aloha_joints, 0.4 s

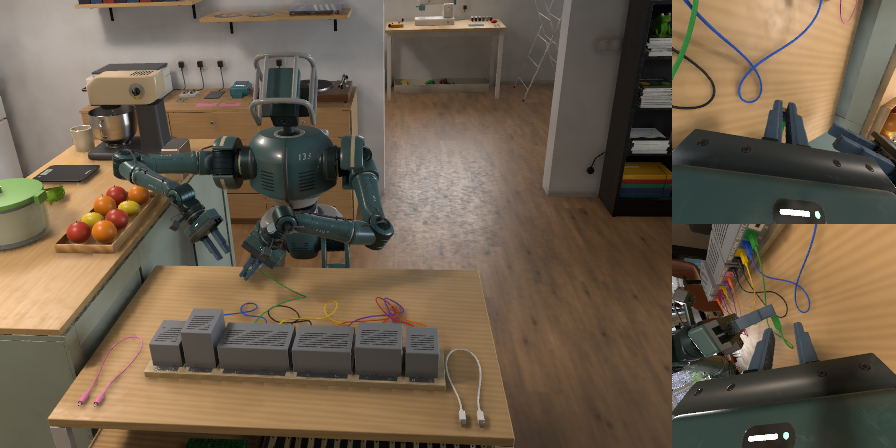R joints 112 70 -112 128 96 -39 72, 432 -152 162, 39 59 -71, -12 -73 -68, 28. L joints 65 16 -60 93 75 -77 56, 479 -75 118, 9 -59 -80, -20 -80 57, 7. Torso joints 303. Base. Camera 1986 354 1020, -89 -10 -44, -9 100 -4
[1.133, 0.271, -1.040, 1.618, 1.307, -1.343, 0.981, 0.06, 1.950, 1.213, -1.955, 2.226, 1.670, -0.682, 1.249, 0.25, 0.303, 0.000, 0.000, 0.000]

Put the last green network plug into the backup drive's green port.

[1.064, 0.293, -0.941, 1.599, 1.318, -1.255, 1.199, 0.00, 1.854, 1.150, -1.948, 2.218, 1.519, -0.469, 1.197, 0.25, 0.303, 0.000, 0.000, 0.000]
